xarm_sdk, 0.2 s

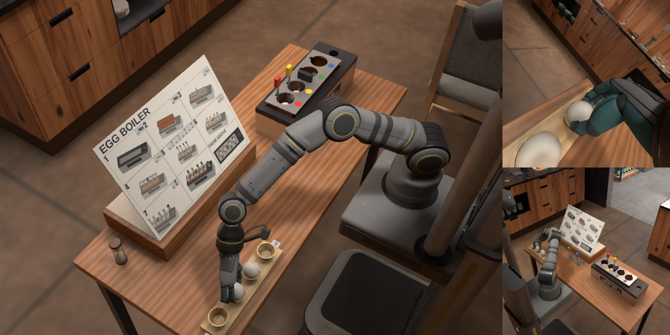R 305 483 55, -13 -3 -99, -26 97 0, 35, tips 13 15 104, 17 63 105, 3 63 105. Base. Camera -34 925 1180, 35 -54 -77, -84 -54 -1
arm.set_servo_cartesian([305.0, 482.8, 55.3, 179.9, -7.9, -165.0])
arm.set_gripper_position(374)
arm.move_thumb(13.0, 15.1, 104.3)
arm.move_index(17.5, 62.9, 105.4)
arm.move_middle(3.1, 63.3, 105.1)
base.move(0.0, 0.0, 0.0)

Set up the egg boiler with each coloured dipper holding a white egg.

arm.set_servo_cartesian([305.2, 481.6, 88.5, 179.9, -7.8, -165.0])
arm.set_gripper_position(220)
arm.move_thumb(14.0, 28.2, 102.1)
arm.move_index(17.0, 54.2, 104.1)
arm.move_middle(3.4, 58.2, 104.0)
base.move(0.2, 0.0, 0.0)
